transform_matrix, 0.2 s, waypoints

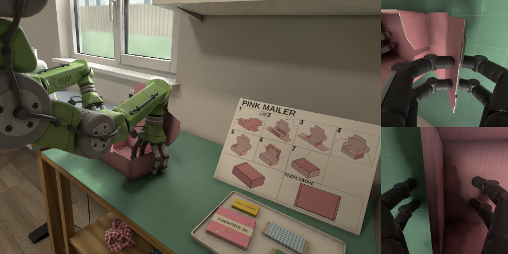R 464 -68 22, -15 -4 -99, -1 100 -3, 79, tips 19 -48 146, 18 48 147, -18 47 146, -18 -48 147. L 457 222 73, 1 -52 -85, -1 85 -52, 0, tips 19 21 130, 18 5 127, -18 5 127, -18 20 130. Base. Camera 8 -584 417, 75 57 -33, 63 -77 9
right matrix: -0.989 -0.014 -0.149 0.464 -0.009 0.999 -0.036 -0.068 0.149 -0.034 -0.988 0.022; gripper: 0.079; thumb: 0.019 -0.048 0.146; index: 0.018 0.048 0.147; middle: -0.018 0.047 0.146; ring: -0.018 -0.048 0.147
left matrix: -1.000 -0.011 0.006 0.457 -0.012 0.855 -0.519 0.222 0.001 -0.519 -0.855 0.073; gripper: 0.000; thumb: 0.019 0.021 0.130; index: 0.018 0.005 0.127; middle: -0.018 0.005 0.127; ring: -0.018 0.020 0.130
base: 0.000 0.000 0.000

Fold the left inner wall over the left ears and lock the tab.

right matrix: -0.984 -0.016 -0.180 0.454 -0.001 0.997 -0.082 -0.070 0.181 -0.080 -0.980 0.010; gripper: 0.080; thumb: 0.019 -0.046 0.147; middle: -0.018 0.042 0.146
left matrix: -1.000 -0.005 0.002 0.455 -0.005 0.871 -0.492 0.220 0.001 -0.492 -0.871 0.078; thumb: 0.018 0.014 0.127; index: 0.018 0.013 0.122; middle: -0.018 0.013 0.120; ring: -0.018 0.007 0.124
